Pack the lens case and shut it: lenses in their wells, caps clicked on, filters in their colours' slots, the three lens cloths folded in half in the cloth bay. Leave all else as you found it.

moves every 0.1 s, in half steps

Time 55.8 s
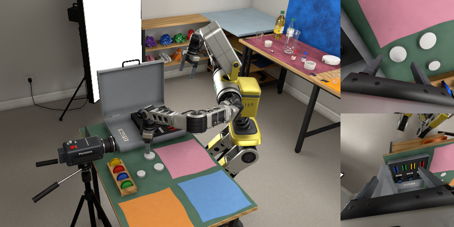C533 R529714693477597488547500412110e565676767 L479770585500600501484500401077e531695538

L499536494
L500528500
L499522502
L500514500
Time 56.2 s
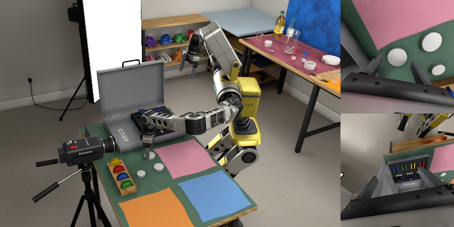C533 R529714693477597488547500412110e565676767 L479775585500600500484500401077e531698539

L500506500
hold
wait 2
L500506500
L500514500500500500495
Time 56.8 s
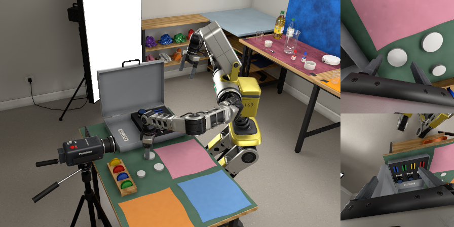C533 R529714693477597488547500412110e565676767 L479776585500600500484500401077e530698539

L502520501
L502522501498500499500
L500520500
L500516500
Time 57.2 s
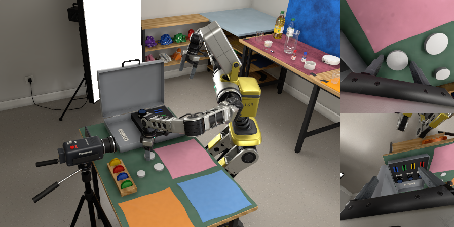C533 R529714693477597488547500412110e565676767 L479781585500600500484500401072e529700540

L500510500
L500504500500500500497
L500500500500500500497
hold
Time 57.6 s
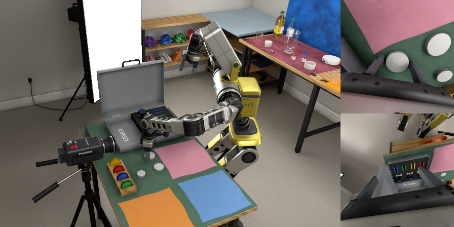C533 R529714693477597488547500412110e565676767 L479782585500600500484500401069e529701540

hold
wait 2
L500500500500500500460
L500500500500500500460
L500500500500500500490
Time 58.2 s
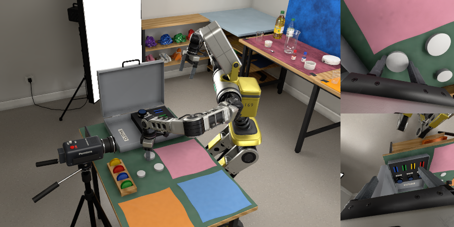C533 R529714693477597488547500412110e565676767 L479782585500600500484500401057e529701540

L500500500500500500490
L500500500500500500490
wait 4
L500486500
L500470500
L500450500
L499436502
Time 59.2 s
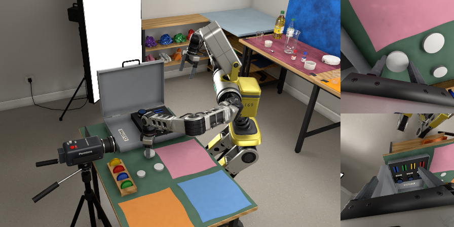C533 R529714693477597488547500412110e565676767 L479776585500600500484500401057e530699539

L498420509e510462500
L497414520500502500500
L493436550
L486468579500502500500
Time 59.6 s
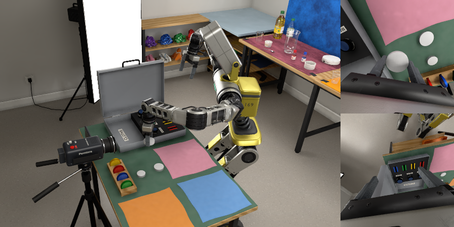C533 R529714693477597488547500412110e565676767 L479759590500600500484500401057e530691541

L481488596500504500500
L483494600
L483498600500502500500e454490575
L483498600500504500500e458492579
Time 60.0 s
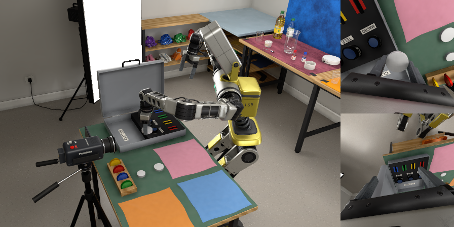C533 R529714693477597488547500412110e565676767 L475757612500600499481499402057e519689557

L483498600e463498580
L483498600502502501500e466504582
L483496600502504501500e471506586
L482496597e477508588
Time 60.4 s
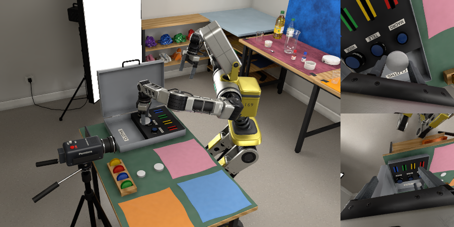C533 R529714693477597488547500412110e565675767 L471757633500600500479500402057e511690575

L482498597502504501500e483506592
L484498598e488512596
L483498592500502500500e493520595
L485500584500502500500e500520590
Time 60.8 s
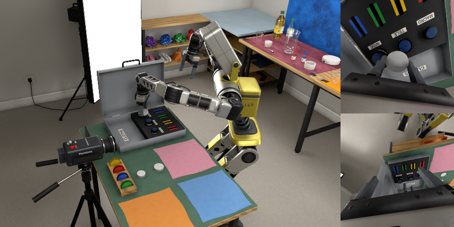C533 R529714693477597488547500412110e565676767 L467756654500600500477500403057e508693596

L489504564502502501500
L493510542
L494514525
L497520518
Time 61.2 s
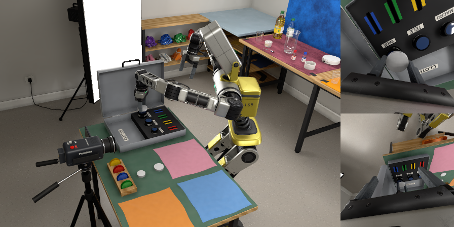C533 R529714693477597488547500412110e565675767 L465758665500600500476500403057e509696608

L498520513
L498518509
L498512503
L500506500
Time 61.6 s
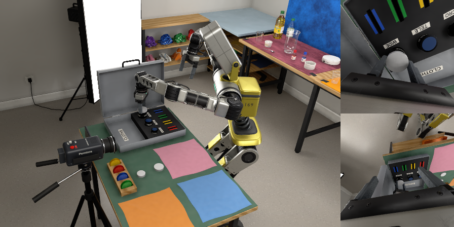C533 R529714693477597488547500412110e565676767 L465762667500600500476500403057e509699611

hold
L500500500
hold
L500500500500502500500
hold
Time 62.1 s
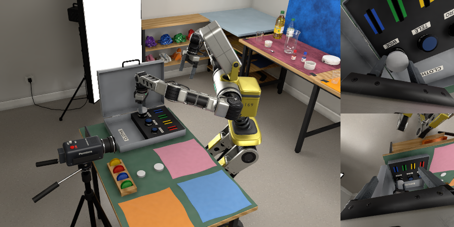C533 R529714693477597488547500412110e565676767 L465762667500600500476500403057e509699610

hold
L500504500
L500508500
L500510500
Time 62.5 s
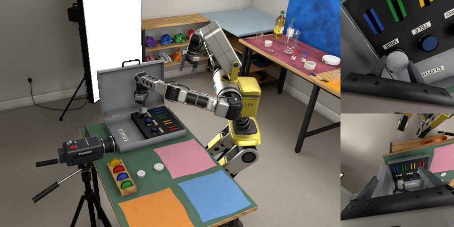C533 R529714693477597488547500412110e565676767 L465763667500600500475500403057e509699610

L500510500
L500512500
L500512500
L500510500500498500500
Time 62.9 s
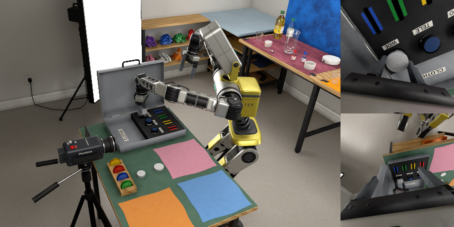C533 R529714693477597488547500412110e565676767 L465765667500600500475500403057e509701610

L500512500
L500516500
L500518500498500499500
L500520500
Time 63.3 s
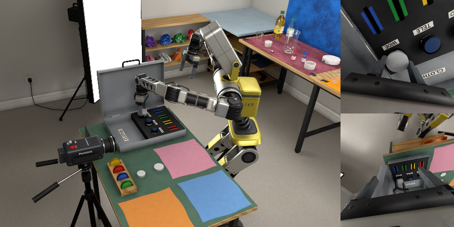C533 R529714693477597488547500412110e565675767 L465766667500600500476500403057e509701611

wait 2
L500522500
L500524500
L500528500
L500530500
hold
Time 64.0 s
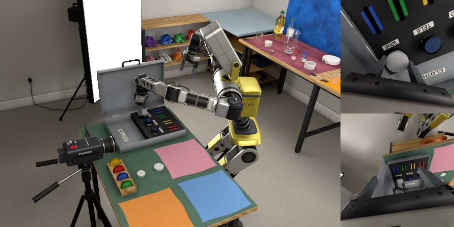C533 R529714693477597488547500412110e565676767 L465766667499600500476500403057e509701611

L500528500
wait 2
L500520500
L500512500
L500504500
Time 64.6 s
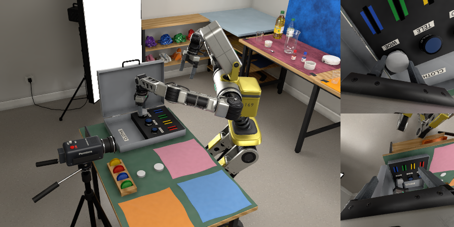C533 R529714693477597488547500412110e565676767 L465766667500600500476500403057e509701611

L500496500
L500490500
L500484500
hold
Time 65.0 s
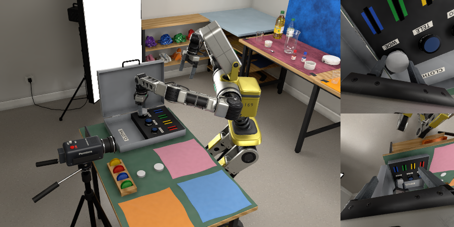C533 R529714693477597488547500412110e565676767 L465765667500600500476500403056e509701611

L500494500
hold
hold
hold
L500504500
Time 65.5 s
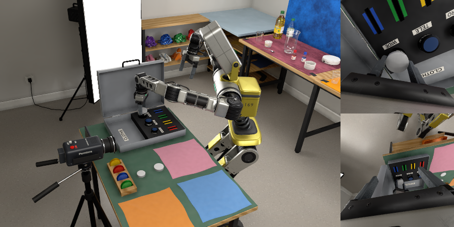C533 R529714693477597488547500412110e565675767 L465764667500600500476500403056e509700611

L500508500
L500510500
L502508501
L502506501
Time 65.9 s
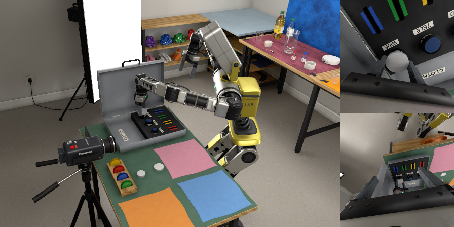C533 R529714693477597488547500412110e565675767 L465766667500600500476500403056e509701611

L500500500
hold
hold
L500500500500500500513
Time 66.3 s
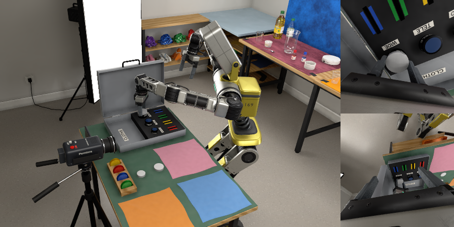C533 R529714693477597488547500412110e565676767 L465766667500600500476500403056e509701611

hold
hold
hold
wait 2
L501488498
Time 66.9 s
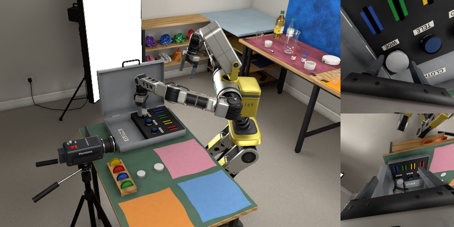C533 R529714693477597488547500412110e565676767 L465766667500600500476500403069e509701611

L501474498
L501460498
L503456492
L509458464500496500500
